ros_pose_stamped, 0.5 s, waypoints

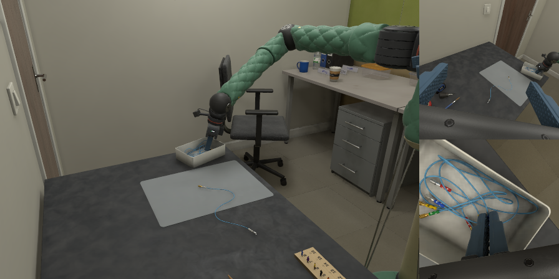R 499 -755 26, 19 -20 -96, -63 -78 4, 4. L 582 55 513, 48 -83 -29, -87 -49 -6, 110. Camera 1203 324 637, -50 -76 -41, -83 56 -2
right_pose: {position: {x: 0.4993, y: -0.7550, z: 0.0257}, orientation: {x: 0.935, y: -0.326, z: 0.124, w: 0.063}}
right_gripper: {position: 0.0036}
left_pose: {position: {x: 0.5824, y: 0.0548, z: 0.5130}, orientation: {x: 0.684, y: -0.420, z: 0.526, w: 0.282}}
left_gripper: {position: 0.1100}

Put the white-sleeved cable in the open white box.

right_pose: {position: {x: 0.4994, y: -0.7548, z: 0.0258}, orientation: {x: 0.935, y: -0.325, z: 0.125, w: 0.063}}
right_gripper: {position: 0.0166}
left_pose: {position: {x: 0.5825, y: 0.0549, z: 0.5130}, orientation: {x: 0.683, y: -0.420, z: 0.526, w: 0.282}}
